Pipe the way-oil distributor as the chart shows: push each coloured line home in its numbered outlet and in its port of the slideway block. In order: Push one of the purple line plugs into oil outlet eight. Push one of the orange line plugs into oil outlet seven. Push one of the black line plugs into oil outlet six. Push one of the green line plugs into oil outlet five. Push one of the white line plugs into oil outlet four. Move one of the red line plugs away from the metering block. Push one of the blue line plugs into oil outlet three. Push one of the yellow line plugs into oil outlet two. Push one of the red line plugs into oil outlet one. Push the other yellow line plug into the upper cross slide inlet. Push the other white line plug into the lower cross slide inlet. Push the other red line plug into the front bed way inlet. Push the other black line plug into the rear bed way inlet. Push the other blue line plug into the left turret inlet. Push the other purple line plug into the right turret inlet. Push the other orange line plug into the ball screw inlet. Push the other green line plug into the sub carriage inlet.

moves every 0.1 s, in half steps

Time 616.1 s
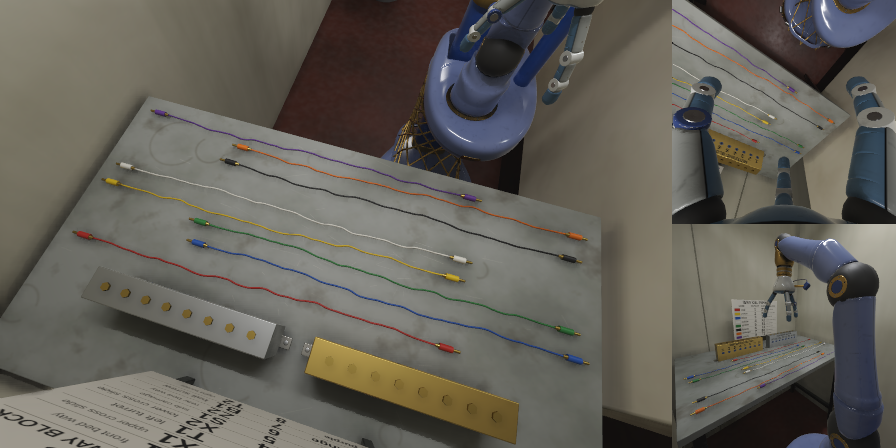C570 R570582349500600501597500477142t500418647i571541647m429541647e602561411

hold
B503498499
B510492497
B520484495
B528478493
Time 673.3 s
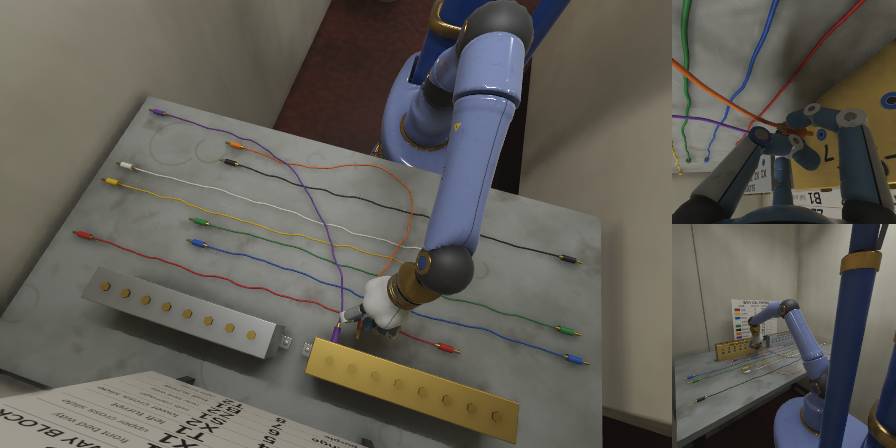C570 R514657259463590479481471406020t500529602i513504630m489504630e556577348

hold
hold
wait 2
R504500486498500499500
R504498476
R498500480
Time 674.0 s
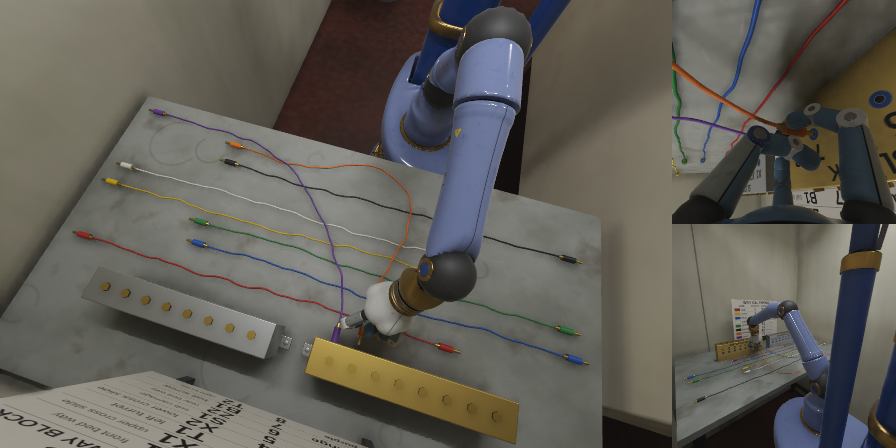C570 R514657257463590479481470406020t500529602i513504630m489504630e556578346

R493502491
R492502494
R493504495
R493504497
R493502497497500501500
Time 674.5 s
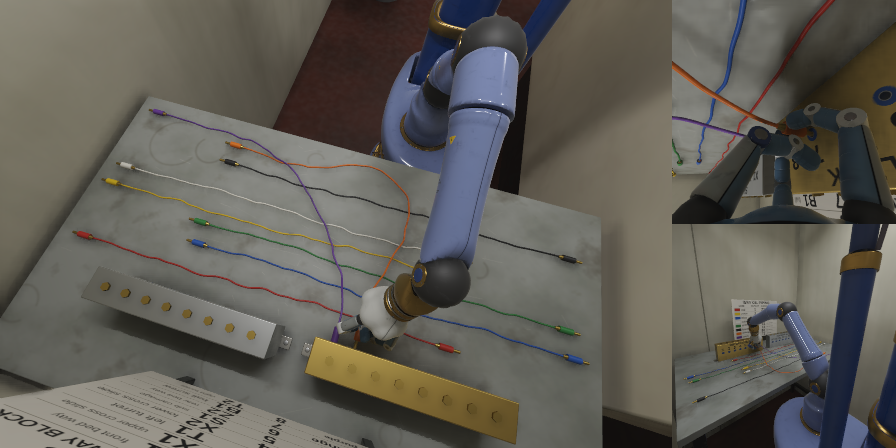C570 R512658255463590478481470406020t500529601i513504630m489504630e555579344

R498498495496500500500
R502496494495498502500
R500498494495498502500
R501498492493498501500
R499498491493498501500
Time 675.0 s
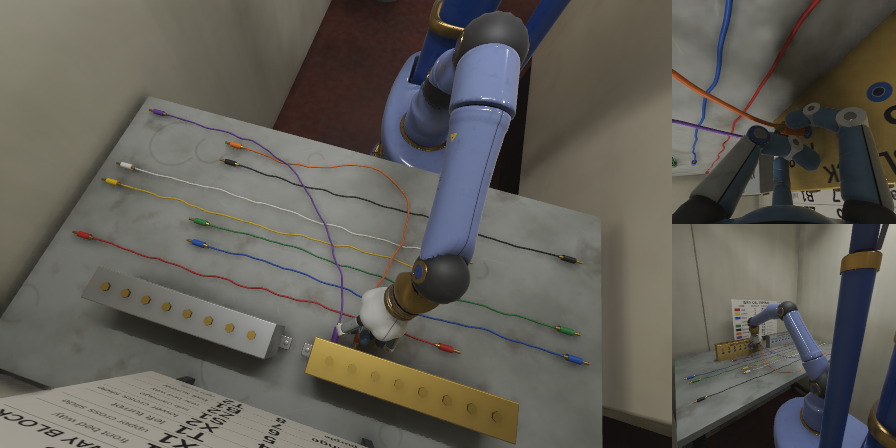C570 R512657253462589473483465408020t500528602i514503629m489502629e555579345

R499498493493498501500
R497500492
R497500492
hold
hold
hold
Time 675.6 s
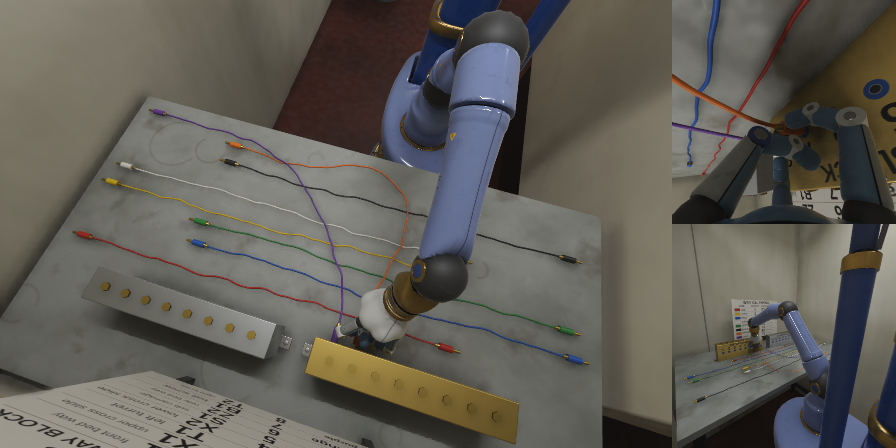C570 R512657252462588471484463409020t500529601i514502629m489501629e555579345

Rt500499499i505503499m493504501
Ri509508506m491508506
Rt500499500i507512506m493511506
Rt500500501i503508505m495508505
Ri496501503m502501503
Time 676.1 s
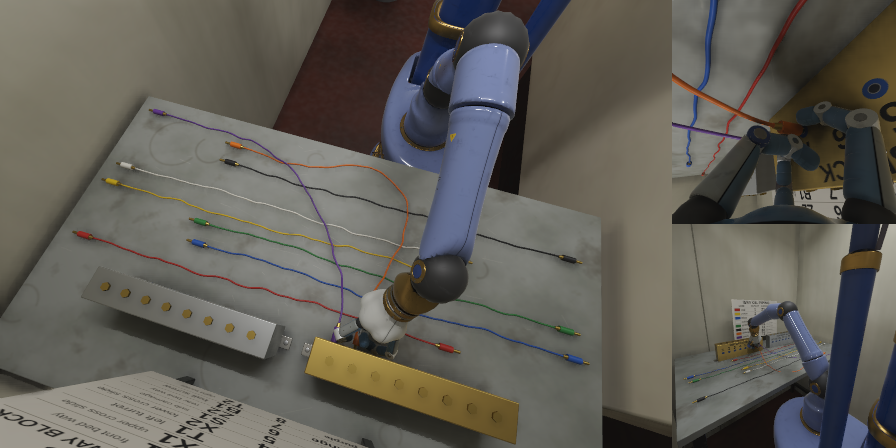C570 R512657251462588471484463409033t500528601i520512634m481511634e555579345

Rt500500498i495497502m505497502
Ri495496502
Ri496497502m504497502
Ri497498502m501499502
Ri499499503m500500503
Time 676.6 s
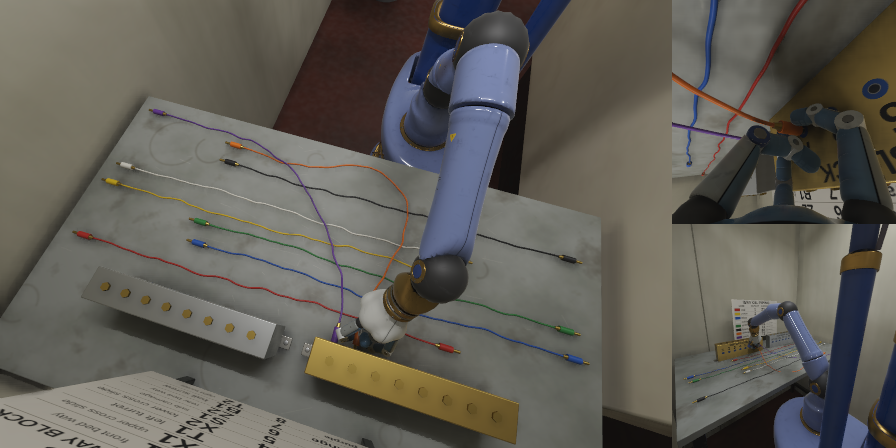C570 R512657251462588471484463409024t500528599i514508638m486508638e555579345

Ri501500503m499501503
Rt500500501i502501503m498501503
R501496503t500501503i504503505m496502505
R509488519i504503505m496502505
R518480534501500503500i504503504m496503504
R515482530i503502503m497502503
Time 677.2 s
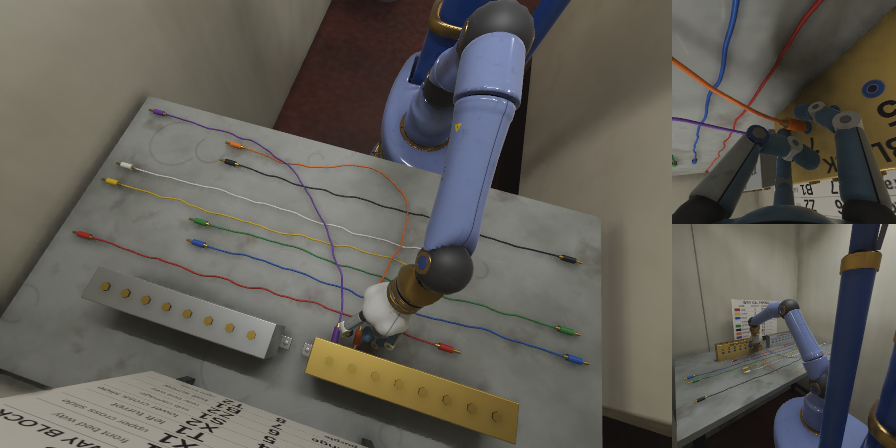C570 R514655255461587471484463409033t500529602i519511645m481511645e557576349

R509492515
R502498505
hold
hold
hold
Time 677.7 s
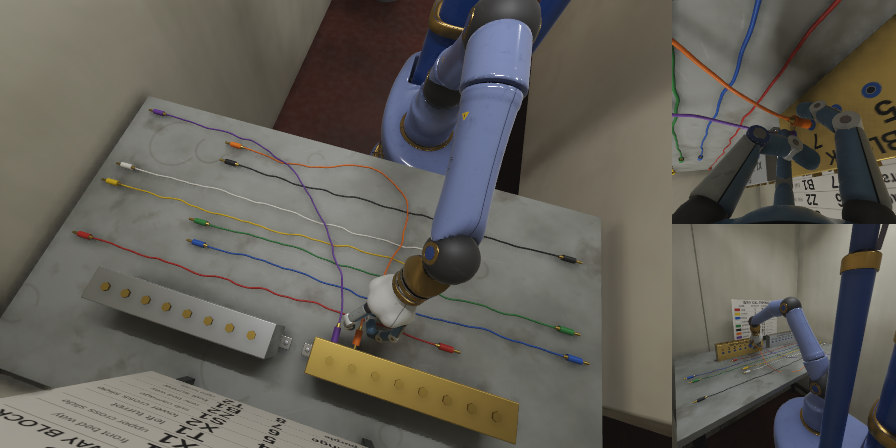C570 R515654257461587471484463408036t500529602i521512647m479512646e558574351

R503502499501498498500
R503504499
R503504499
hold
hold
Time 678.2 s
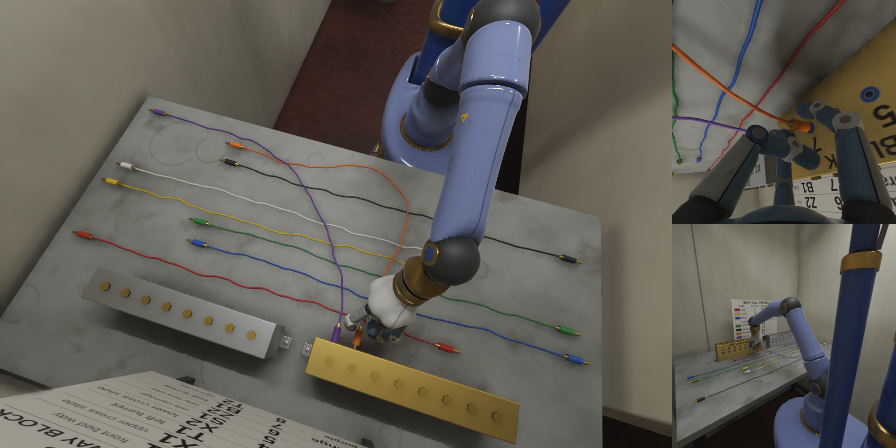C570 R515655257462588471485463408036t500529602i521512647m479512646e558574350

hold
Ri490494500m510494500
Ri485491494m515491494
Ri484491493m515491493
Ri484491491m516491491
Ri487492492m514492491
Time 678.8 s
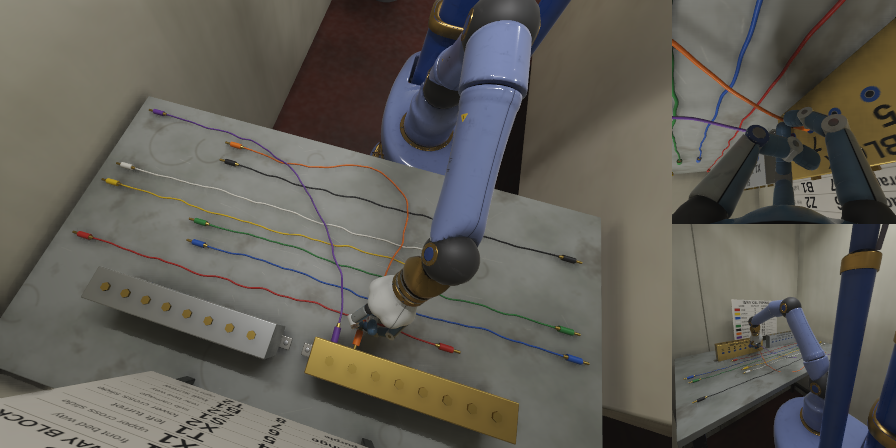C570 R515655257462588471485463408014t500529602i507504641m492504642e558574350

Ri487493492m515493491
Ri487494492m516495490
Ri487494492m517496489
Rt500499498
hold
Rt500500499
hold
R500500500t500500501
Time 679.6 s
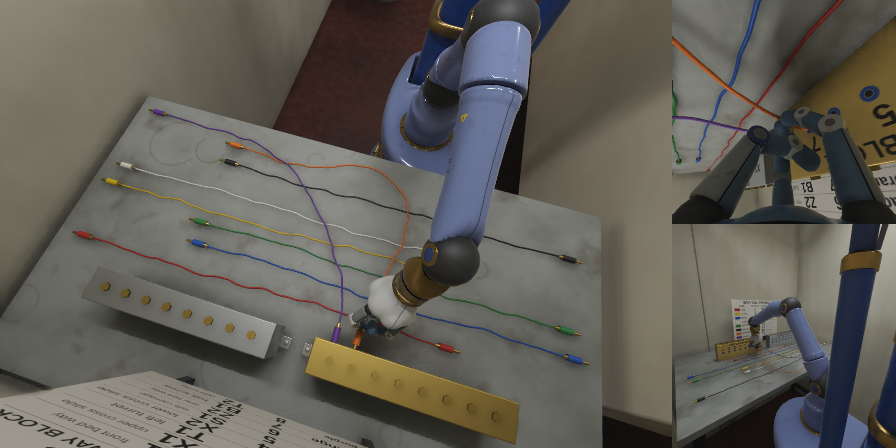C570 R515655257462588471485463408011t500528601i506501641m494500641e558574350

R498500495t500500501
R496500488t500500502
R494500482t500500501
R494500478i488498494m516501491
R495500476t500500498i488501495m515504492
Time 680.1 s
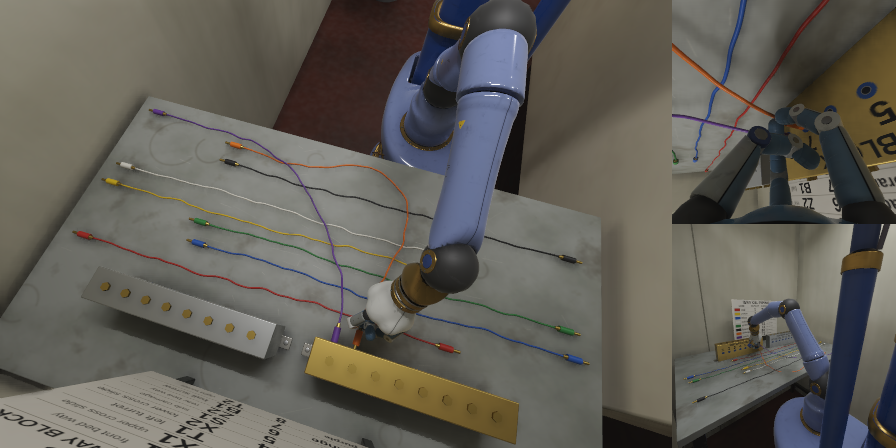C570 R514655254462588472485464408016t500528602i507493639m494492638e557576348

R493500475i489504497m514507495
R493502475i490507499m513511497
R494502474i486505496m517509494
R494502474
R494502474
